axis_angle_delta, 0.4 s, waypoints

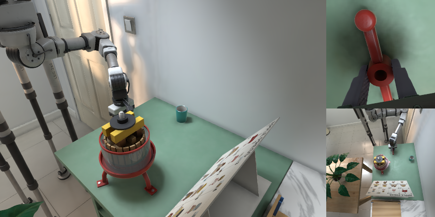R 573 133 25, -1 1 -100, -23 -97 0, 33. Base. Camera 1121 -492 646, -40 73 -55, 89 46 -2

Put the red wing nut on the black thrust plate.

position: 1.2 -1.8 5.3; rotation: 0.00 0.00 1.00 10.5; gripper: 2.5
base: 0.0 0.0 0.0
